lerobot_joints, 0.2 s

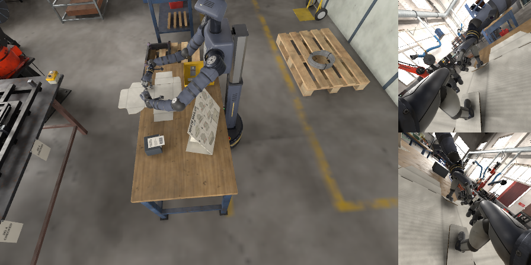R joints 33 10 -21 60 82 -59 -76, 617 -32 34, 17 46 -87, 31 82 49, 26, tips 17 18 107, 16 75 107, 6 44 74, -10 40 66, -21 39 60. L joints 60 33 -93 65 -16 25 78, 615 63 33, 21 -43 -88, -37 79 -48, 26, tips 17 -18 107, 16 -75 108, 6 -44 74, -10 -40 66, -22 -39 60. Torso joints 742. Base. Camera 185 1219 1280, 2 -53 -85, -100 6 -6
{"right_j1.pos": 33.1, "right_j2.pos": 9.7, "right_j3.pos": -21.2, "right_j4.pos": 59.7, "right_j5.pos": 81.9, "right_j6.pos": -59.4, "right_j7.pos": -76.1, "right_grip.pos": 27, "right_thumb_x.pos": 17.0, "right_thumb_y.pos": 18.2, "right_thumb_z.pos": 107.1, "right_index_x.pos": 16.3, "right_index_y.pos": 74.8, "right_index_z.pos": 107.3, "right_middle_x.pos": 6.2, "right_middle_y.pos": 43.6, "right_middle_z.pos": 74.3, "right_ring_x.pos": -9.9, "right_ring_y.pos": 40.4, "right_ring_z.pos": 66.1, "right_little_x.pos": -20.8, "right_little_y.pos": 39.2, "right_little_z.pos": 59.7, "left_j1.pos": 60.5, "left_j2.pos": 32.6, "left_j3.pos": -92.8, "left_j4.pos": 65.2, "left_j5.pos": -16.2, "left_j6.pos": 25.1, "left_j7.pos": 77.8, "left_grip.pos": 27, "left_thumb_x.pos": 17.0, "left_thumb_y.pos": -18.2, "left_thumb_z.pos": 106.9, "left_index_x.pos": 16.4, "left_index_y.pos": -74.7, "left_index_z.pos": 107.6, "left_middle_x.pos": 6.1, "left_middle_y.pos": -43.6, "left_middle_z.pos": 74.3, "left_ring_x.pos": -9.8, "left_ring_y.pos": -40.0, "left_ring_z.pos": 66.1, "left_little_x.pos": -21.6, "left_little_y.pos": -39.2, "left_little_z.pos": 59.8, "t1.pos": 741.7, "forward.pos": 0.0, "left.pos": 0.0, "turn_left.pos": 0.0}

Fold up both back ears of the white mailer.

{"right_j1.pos": 34.4, "right_j2.pos": 14.6, "right_j3.pos": -22.4, "right_j4.pos": 69.7, "right_j5.pos": 78.3, "right_j6.pos": -63.2, "right_j7.pos": -64.3, "right_grip.pos": 27, "right_thumb_x.pos": 16.5, "right_thumb_y.pos": 18.1, "right_thumb_z.pos": 107.1, "right_index_x.pos": 15.9, "right_index_y.pos": 74.9, "right_index_z.pos": 107.3, "right_middle_x.pos": 6.2, "right_middle_y.pos": 43.6, "right_middle_z.pos": 73.6, "right_ring_x.pos": -10.0, "right_ring_y.pos": 40.4, "right_ring_z.pos": 65.7, "right_little_x.pos": -20.5, "right_little_y.pos": 39.3, "right_little_z.pos": 59.8, "left_j1.pos": 70.9, "left_j2.pos": 38.4, "left_j3.pos": -101.2, "left_j4.pos": 74.2, "left_j5.pos": -18.0, "left_j6.pos": 22.7, "left_j7.pos": 87.3, "left_grip.pos": 27, "left_thumb_x.pos": 17.2, "left_thumb_y.pos": -18.1, "left_thumb_z.pos": 106.8, "left_index_x.pos": 15.8, "left_index_y.pos": -74.1, "left_index_z.pos": 107.6, "left_middle_x.pos": 5.8, "left_middle_y.pos": -43.6, "left_middle_z.pos": 74.5, "left_ring_x.pos": -9.9, "left_ring_y.pos": -40.0, "left_ring_z.pos": 65.4, "left_little_x.pos": -21.5, "left_little_y.pos": -39.2, "left_little_z.pos": 59.8, "t1.pos": 741.6, "forward.pos": 0.1, "left.pos": 0.0, "turn_left.pos": 0.0}
